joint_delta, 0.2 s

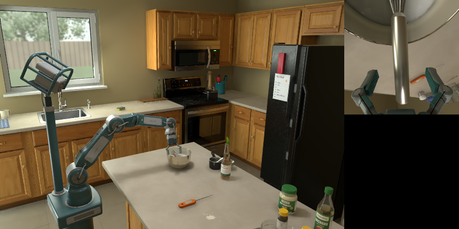R joints 10 35 68 -22 77 -50, 598 -177 1051, -6 -37 -93, 71 -67 22, 70. Base. Camera -349 -1478 1762, 56 78 -27, 81 -58 0

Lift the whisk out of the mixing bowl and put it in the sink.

R500500500500501500460
